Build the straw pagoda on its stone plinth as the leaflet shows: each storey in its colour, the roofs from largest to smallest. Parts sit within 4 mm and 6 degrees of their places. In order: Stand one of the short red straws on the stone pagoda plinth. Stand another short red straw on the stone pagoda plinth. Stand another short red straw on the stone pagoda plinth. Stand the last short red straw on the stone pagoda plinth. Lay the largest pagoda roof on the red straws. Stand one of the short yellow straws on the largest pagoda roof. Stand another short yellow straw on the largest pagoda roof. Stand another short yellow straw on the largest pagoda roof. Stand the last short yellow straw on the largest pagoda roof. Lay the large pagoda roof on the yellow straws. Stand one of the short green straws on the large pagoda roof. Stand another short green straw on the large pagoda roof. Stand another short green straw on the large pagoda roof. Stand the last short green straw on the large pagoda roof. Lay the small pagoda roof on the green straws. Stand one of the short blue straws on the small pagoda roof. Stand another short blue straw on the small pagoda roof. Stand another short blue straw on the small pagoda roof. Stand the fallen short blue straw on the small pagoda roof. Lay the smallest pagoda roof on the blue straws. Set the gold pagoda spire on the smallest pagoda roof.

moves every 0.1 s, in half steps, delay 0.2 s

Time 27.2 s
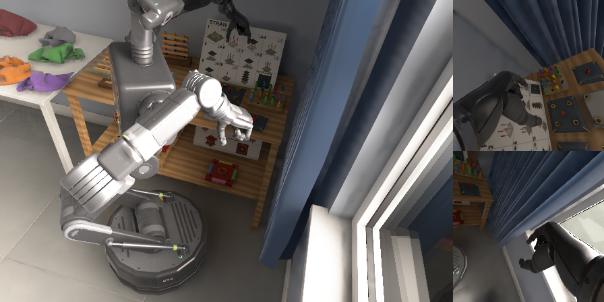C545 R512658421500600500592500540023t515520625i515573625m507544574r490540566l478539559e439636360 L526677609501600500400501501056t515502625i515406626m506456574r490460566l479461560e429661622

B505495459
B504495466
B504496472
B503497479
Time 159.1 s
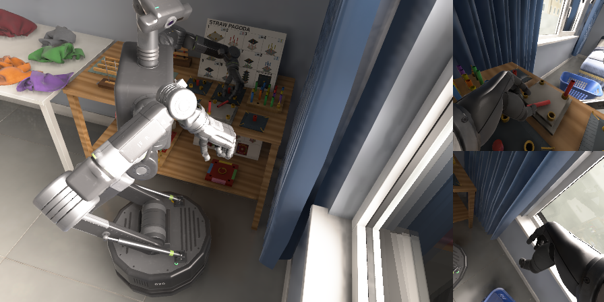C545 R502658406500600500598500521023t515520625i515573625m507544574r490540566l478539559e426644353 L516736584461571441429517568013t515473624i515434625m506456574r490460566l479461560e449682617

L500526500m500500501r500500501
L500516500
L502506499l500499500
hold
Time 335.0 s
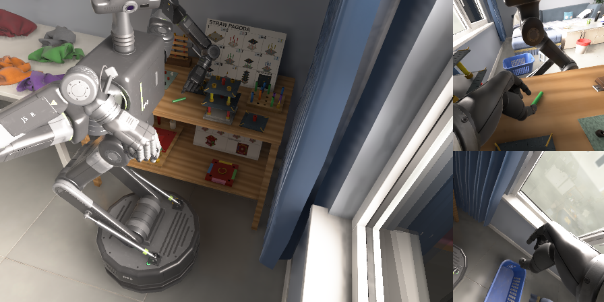C545 R456650393500600499599499485023t515520625i515573625m507544574r490540566l478539559e366635370 L462736592448585493505511599014t515473624i515433626m506456574r490460566l478461559e440645621

L504502500502466516500
L504502500502466516500
L502504499502468516500
L502504499504468516500
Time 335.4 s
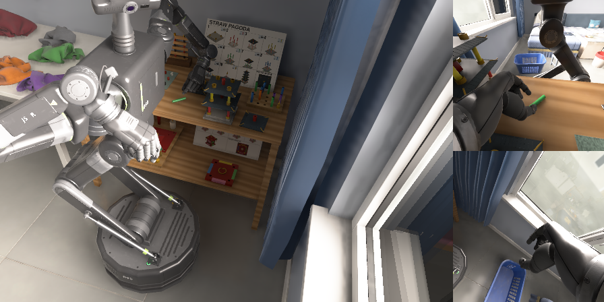C545 R456650393500600499599499485023t515520625i515573625m507544574r490540566l478539559e366635370 L463737591441579481480508598014t515473624i515433626m506456574r490460566l478461559e439646621

L503504501504468516500
L501504502503472514500
L500508500502480510500
L502508499
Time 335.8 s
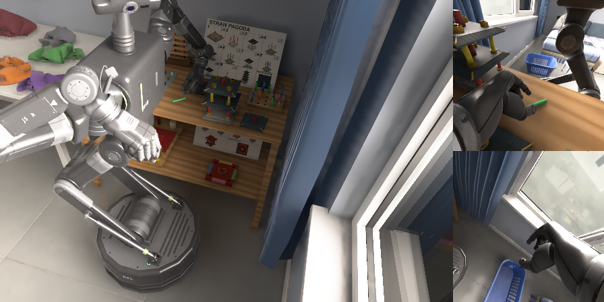C545 R456650393500600499599499485023t515520625i515573625m507544574r490540566l478539559e366635370 L463737591438572468457503590014t515473624i515433626m506456574r490460566l478461559e439646621

hold
L502500499500500500500
hold
hold
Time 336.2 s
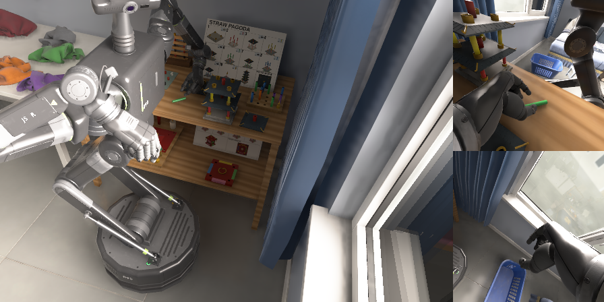C545 R456650393500600499599499485023t515520625i515573625m507544574r490540566l478539559e367635370 L463739591438569463449500586014t515473624i515433626m506456574r490460566l478461559e439646621

hold
L504512499t500499500i500501500
L504528499
L504536499
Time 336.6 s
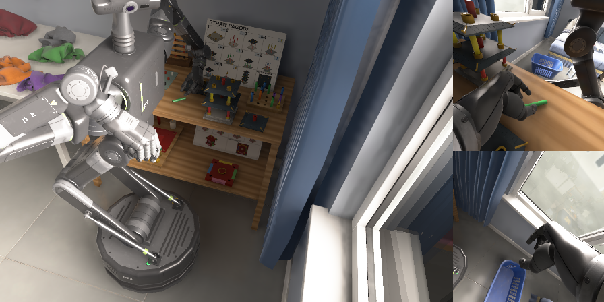C545 R456650393500600499599499485023t515520625i515573625m507544574r490540566l478539559e367635370 L463739591438569463448500586014t515473624i515433626m506456574r490460566l478461559e439646621

L504534499
L502524499
L499514498
L499506498502500499500
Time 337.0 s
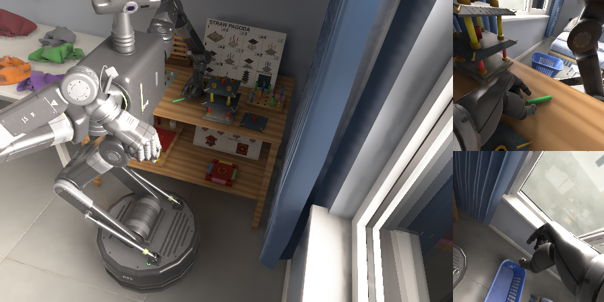C545 R456650393500600499599500485023t515520625i515573625m507544574r490540566l478539559e367635370 L463746591438569463449500586012t515472624i515434626m506456574r490460566l478461559e445649622

hold
Lt499500500
hold
Lt498500500
hold
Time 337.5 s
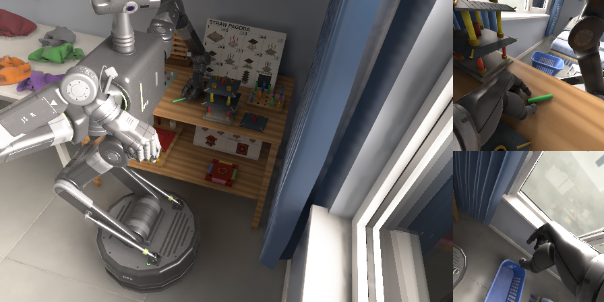C545 R456650393500600499599499485023t515520625i515573625m507544574r490540566l478539559e366635370 L463747591438570463448500586012t516473624i516434626m506456574r490460566l478461559e447650622

Li499499499
L500504500
L500506500
L500506500t497501500i499499500
Lt497499499i499498500
Lt498495499i500503500m500500499r500500499l501500499
Lt499490498i501507499m500500497r500500497l501500497
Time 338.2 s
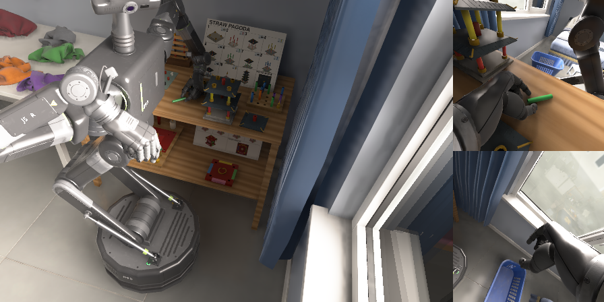C545 R456651393500600499599499485023t515520625i515573625m507544574r490540566l478539559e366635370 L463748591438569463449500586012t517472624i515434625m506456574r490460566l478461559e447650622

Lt499486497i501511498
L498502501t499491498i501509498m500500497r500500497
Lm500500497r500500497l501500498
L500498500t499500500i500501500m500500497l501500498
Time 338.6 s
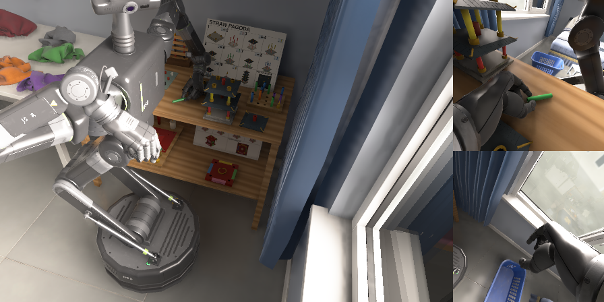C545 R456651393500600499599500485023t515520625i515573625m507544574r490540566l478539559e366635370 L463748591438569463448500586000t517463623i516440624m507456571r490460563l479460557e447650622

Lt499500500m500500497r500500497l500500498
Lt499499500i500502500m500500497r500500497l500500498
Lt499501500i499501500m500500497r500499498l500499498
Lt499501501i499500500m500500499l500499499
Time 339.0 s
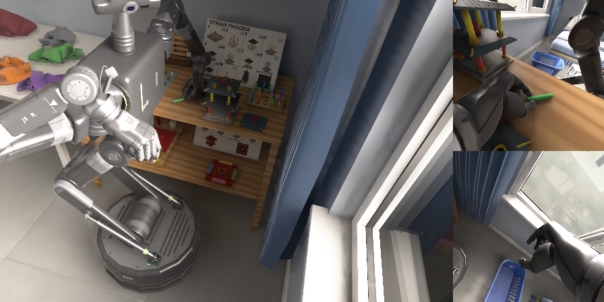C545 R456650393500600499599499485023t515520625i515573625m507544574r490540566l478539559e366635370 L463748591439570463448500586000t517463623i516440624m507456567r490460560l479460554e447650622

Lm500500501l500499501
Lt500499500r499499501l500500501
Lt499498500i500502500
Lt500497499
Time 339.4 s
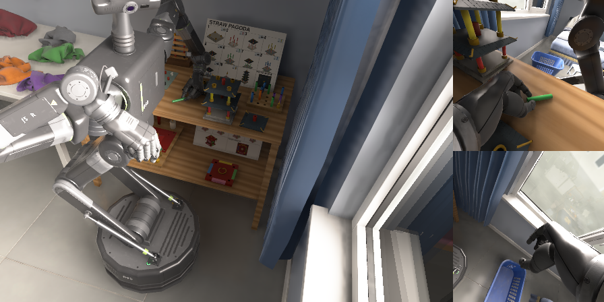C545 R456650393500600499599499485023t515520625i515573625m507544574r490540566l478539559e366635370 L463748591438570463448500586001t516464623i516440624m507456566r490459559l479459554e447650622

Li501504499m500500499r500499499l500500499
Lt500496499i501505499r500499498
L500498500m500500498
L500494500i500503499
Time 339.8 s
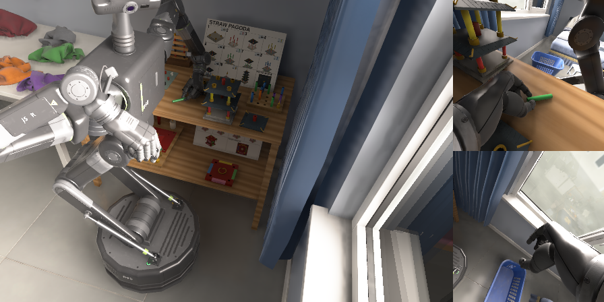C545 R456650393500600499599500485023t515520625i515573625m507544574r490540566l478539559e366635370 L463748591438570463448500586000t516463623i516440624m507456566r490458559l478459554e447650622

L500488500t499497499
L502484499t500498500i500501500m500500501r500500501
L502482499m500500502r500501501l501500501
L501480497r500501502
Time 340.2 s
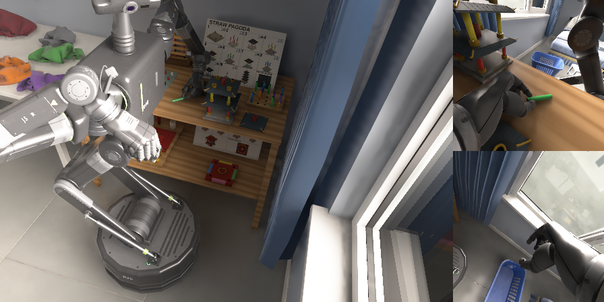C545 R456650393500600499599499485023t515520625i515573625m507544574r490540566l478539559e366635370 L463746591438570463448500586000t516463623i516440624m507456565r490458558l478459553e446650622

L501480497i500503499m500500502
L501480497i500504499l500500501
hold
L502494499
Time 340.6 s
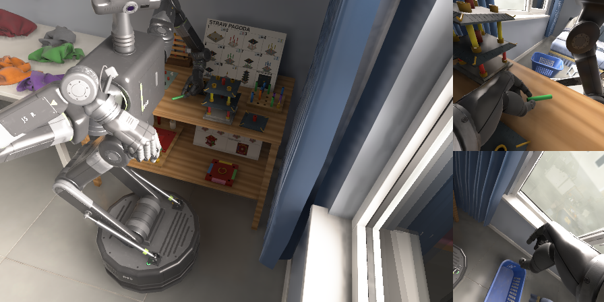C545 R456650393500600499599499485023t515520625i515573625m507544574r490540566l478539559e366635370 L463743591438570463449500586000t516463624i516440625m507456567r490459560l479459554e442648622

Lt500497499
hold
L501496497
L501478497500502496500
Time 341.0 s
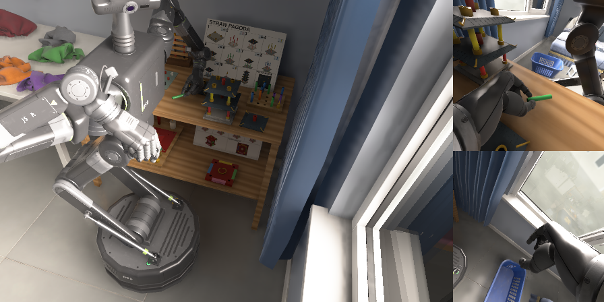C545 R456650393500600499599499485023t515520625i515573625m507544574r490540566l478539559e367635370 L463742591438570463448500586000t516463624i516441625m507456568r490459560l478459555e441647621

L499454498502504489500
L501428497502508478500e416466487
L502410495504512471500
L510408492504514466500
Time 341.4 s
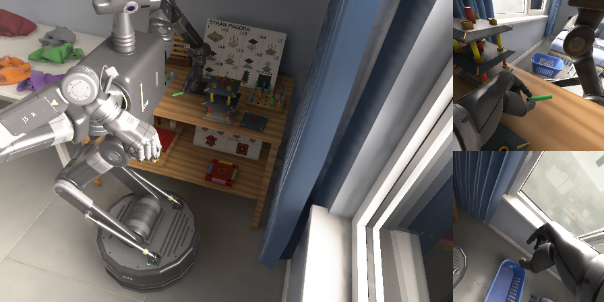C545 R456650393500600499599500485023t515520625i515573625m507544574r490540566l478539559e367635370 L463736591442573465450502587000t516463624i516441625m507456568r490459560l478459555e437645621

L517412489506514466500
L525420488504512466500
L529424487504512464500t501496499i501504499
L531430486504514464500t501495499i501505499m499500499r500500499l501500499
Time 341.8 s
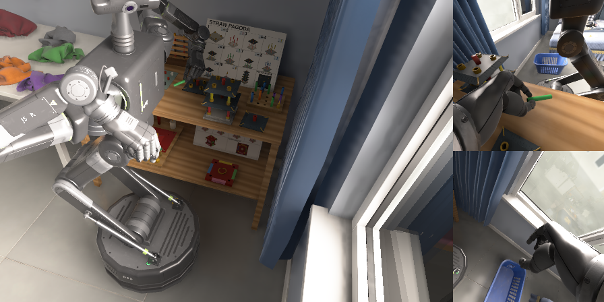C545 R456651393500600499599500485023t515520625i515573625m507544574r490540566l478539559e367635370 L466718590459587473460509591000t516463624i516441625m507456568r490459560l478459555e419638616

L534436487504514464500t501494498i501506498m500500498r500499498
L537440486504514464500l500499498
L541444484504514464500t500495499
L543446484504514464500t500496499i500504499
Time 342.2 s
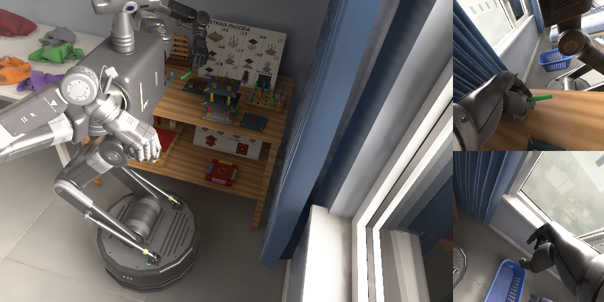C545 R456651393500600499599500485023t515520625i515573625m507544574r490540566l478539559e367635370 L473704588481596480473515595000t517462624i516441625m507456566r490458559l479459554e410636612

L544450486504514464500t500497499i500503499m500500501l501501501
L546454485504514464500r500501501
L547458484504512464500
L549462482506512464500m499500501r500501501l500500501
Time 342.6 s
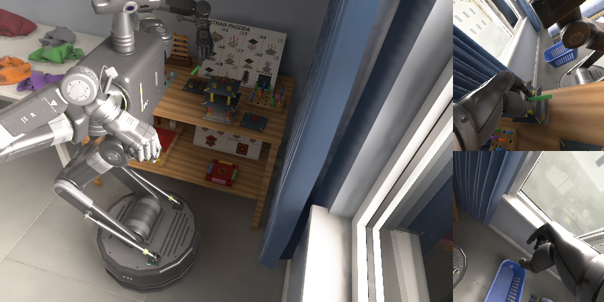C545 R456651393500600499599500485023t515520625i515573625m507544574r490540566l478539559e367635370 L483693585504599484487517598000t516463624i516441625m507456566r490458558l478459553e407639611

L551464481505514462500r500500501
L553468482504514464500
L554470484504514464500
L556474483506514464500
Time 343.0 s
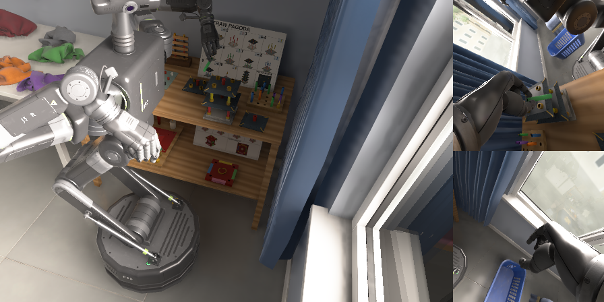C545 R456651393500600499599499485023t515520625i515573625m507544574r490540566l478539559e367635370 L493685582529595486501515599000t516463624i516441625m506456567r490459560l478460554e408644612

L559478482506514464500
L562486479504512466500
L562494479502512467500
L553510482503510473500
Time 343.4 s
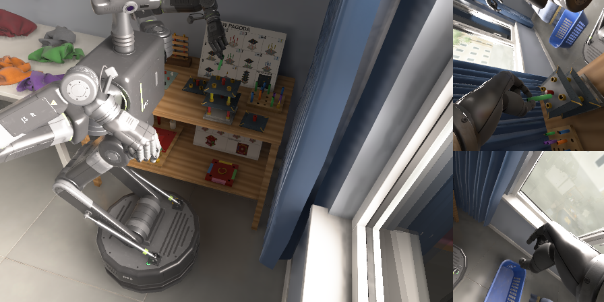C545 R456650393500600499599499485023t515520625i515573625m507544574r490540566l478539559e367635370 L506680578550585485514509599000t516463624i516441625m506456567r490459560l478460554e413649615

L538524488503508480500
L523532493503504486500
L509528496501502491500
L502516499
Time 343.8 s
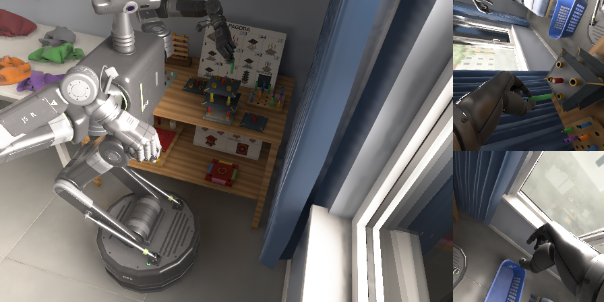C545 R456650393500600499599500485023t515520625i515573625m507544574r490540566l478539559e366635370 L516683575563575483522504598000t516463624i516441625m506456567r490459560l478460554e420653617

hold
hold
hold
L503508497503500503500
L505514496505500502500
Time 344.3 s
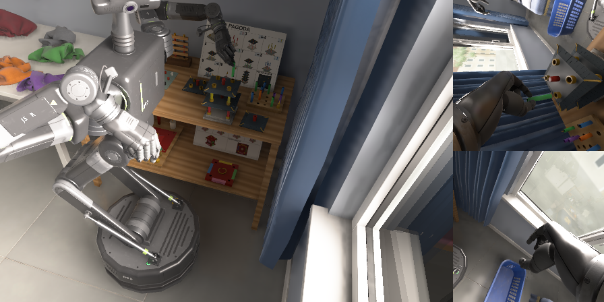C545 R456650393500600499599499485023t515520625i515573625m507544574r490540566l478539559e366635370 L517685575565574483522503597000t516463624i516441625m506456567r490459560l478460554e419654617

L505516496505500502500
L503512497
L502508499
L502504499
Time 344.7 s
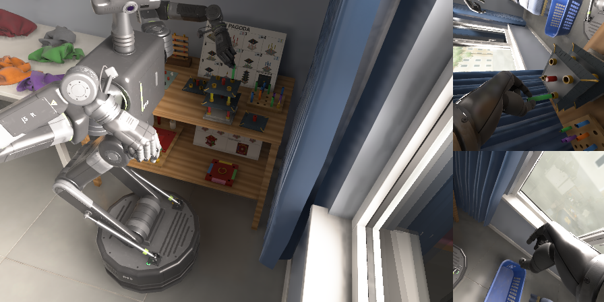C545 R456650393500600499599500485023t515520625i515573625m507544574r490540566l478539559e366635370 L517688575564575485522500597000t516463624i516441625m506456567r490459560l478460554e420653618

hold
L502500499
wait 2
L502502499
L502504499
L502504499
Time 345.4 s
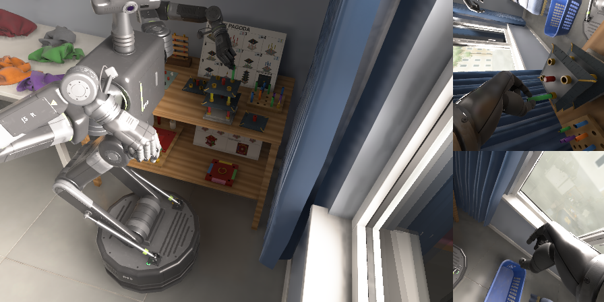C545 R456650393500600499599499485023t515520625i515573625m507544574r490540566l478539559e366635370 L517689575564575485522500598000t516463624i516441625m506456567r490459560l478460554e420653618

L502504499
L502504499
L502504499
hold
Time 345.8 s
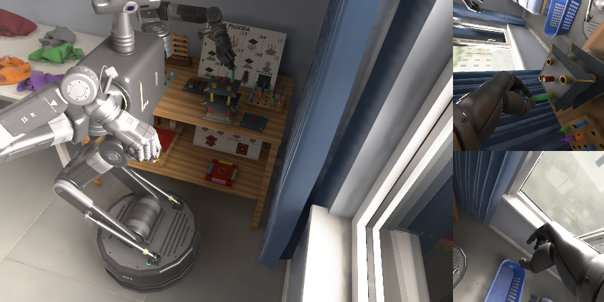C545 R456650393500600499599499485023t515520625i515573625m507544574r490540566l478539559e366635370 L517690575564575485522500597000t516463624i516441625m506456567r490459560l478460554e420653618

hold
hold
L503504497t500498500i500501500
L503508497t499500500i500501500
L502506499t500501500i500499500
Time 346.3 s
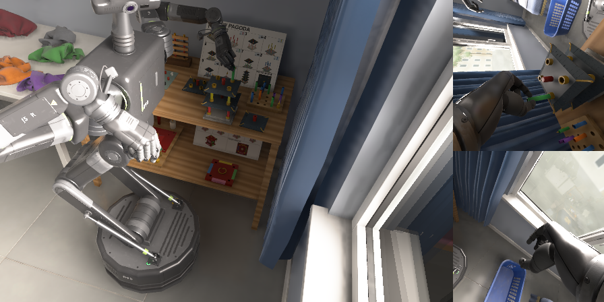C545 R456650393500600499599499485023t515520625i515573625m507544574r490540566l478539559e366635370 L517691575564575485522500598000t516463624i516441625m506456567r490459560l478460554e420654618

Lt500502500i500499500
L502484499t501502500i500497500
L504468500t500503500
L512456508500496504500t499510500i499491500m500500502r500500502l500500502
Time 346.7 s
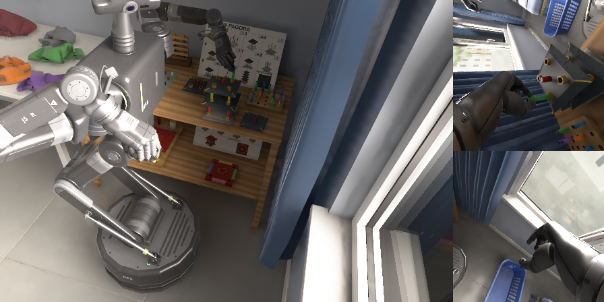C545 R456650393500600499599499485023t515520625i515573625m507544574r490540566l478539559e366635370 L517692575564575485522500598001t516464624i516440625m506456567r490459560l478460554e420654618

L522454519499492509500t499513500i499489500m500501504
L543462539497486516500t499511500m500500505r500500503
L561474558497480520500m500501503l500500502
L568492566497476525500m500500502r500500502
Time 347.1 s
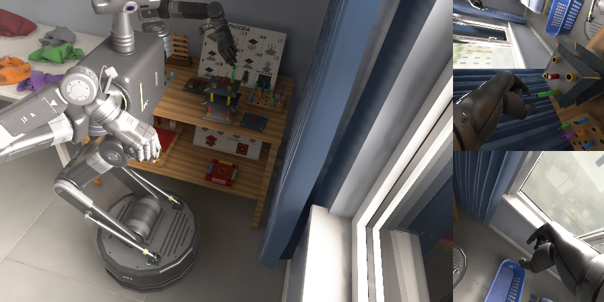C545 R456650393500600499599499485023t515520625i515573625m507544574r490540566l478539559e366635370 L519684577563577487519501598014t516473624i515432625m506456569r490459562l478460556e423652618

L568506566497474525500m500500502r500500502
L564518561497474525500t500501500l501500501
L561526558498474524500r500501501
L554534552499476526500r500501501
